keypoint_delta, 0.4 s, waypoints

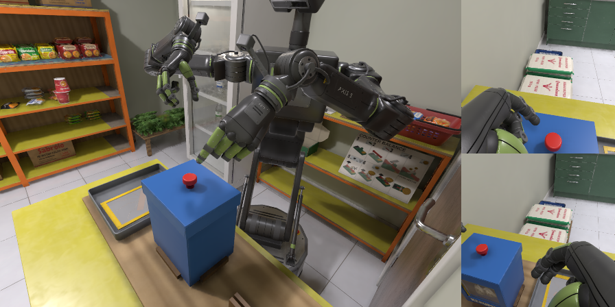R -113 197 605, 40 81 -42, -73 0 -69, 50, tips 15 15 124, 24 79 125, 6 80 125, -10 40 66, -22 39 59. L -29 228 395, -56 80 20, 33 -1 94, 38, tips 15 -11 124, 15 -83 125, 7 -44 74, -10 -41 66, -22 -39 60. Base. Camera 1360, 3 51 86, 100 -5 0

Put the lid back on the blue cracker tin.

R500500500t500500500i500500500m500500500r500500500l500500500 L527463530495495504494495495t500502500i500498500m500500500r500500499l500500499 B500500500
